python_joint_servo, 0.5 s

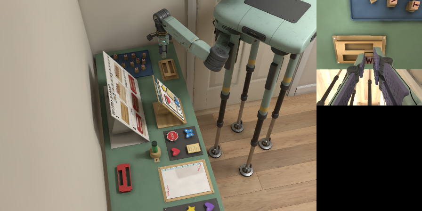R joints -119 108 68 124 63 97 -60, 449 278 914, 0 0 -100, 76 -65 0, 15. Torso joints 557. Base. Camera -524 1391 2316, 42 -45 -79, -77 -64 -5
arm.servo_j([-2.070, 1.892, 1.190, 2.163, 1.094, 1.686, -1.047])
arm.gripper.move(0.015)
torso.move(0.557)
base.move(0.000, 0.000, 0.000)

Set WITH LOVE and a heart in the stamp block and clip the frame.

arm.servo_j([-2.071, 1.843, 1.290, 2.227, 1.187, 1.618, -1.075])
arm.gripper.move(0.010)
